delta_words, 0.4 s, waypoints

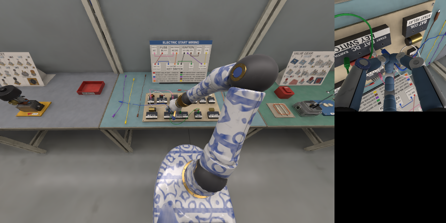R 14 657 480, -39 86 33, -66 -52 55, 0, tips 0 -9 147, 7 1 144, -7 2 144. Base. Head 0 55. Camera 771, 0 82 57, 100 0 0

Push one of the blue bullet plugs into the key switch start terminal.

R left 3 down 5 away 2 tipaway 0 open 1t500505498i483494489m516494489 B500500500
